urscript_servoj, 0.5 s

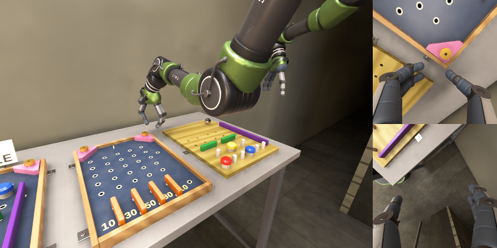R joints -14 73 3 10 -115 15, 686 -51 186, 0 0 -100, 100 0 0, 126, tips 0 -75 146, 12 74 147, -12 74 147. L joints 27 22 78 -25 -69 -140, 581 521 69, 0 0 -100, 43 90 0, 41, tips 0 29 145, 12 -29 146, -12 -29 147. Torso joints 723. Base. Camera -129 412 336, 93 -5 -36, -5 -100 0
servoj([-0.2451, 1.2808, 0.0510, 0.1720, -2.0092, 0.2636]) # right
rq_move(0) # right
set_thumb([0.000, -0.075, 0.146]) # right
set_index([0.012, 0.074, 0.147]) # right
set_middle([-0.012, 0.074, 0.147]) # right
servoj([0.4674, 0.3922, 1.3689, -0.4308, -1.2040, -2.4399]) # left
rq_move(172) # left
set_thumb([0.000, 0.029, 0.145]) # left
set_index([0.012, -0.029, 0.146]) # left
set_middle([-0.012, -0.029, 0.147]) # left
set_torso([0.723])
set_base([0.000, 0.000, 0.0000])

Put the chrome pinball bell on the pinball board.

servoj([0.2213, 0.4380, 1.2984, -0.4903, -1.2305, -2.3305]) # left
set_middle([-0.012, -0.028, 0.146]) # left
set_base([0.000, 0.000, -0.0002])
